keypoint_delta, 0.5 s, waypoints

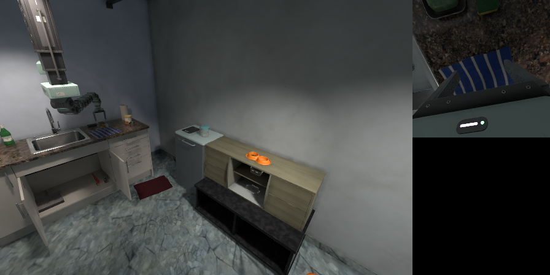R -1403 795 2269, 0 100 0, 68 0 73, 110. Base. Camera 1848, 1 41 91, 100 -3 0

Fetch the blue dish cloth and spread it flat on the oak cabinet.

B485487500
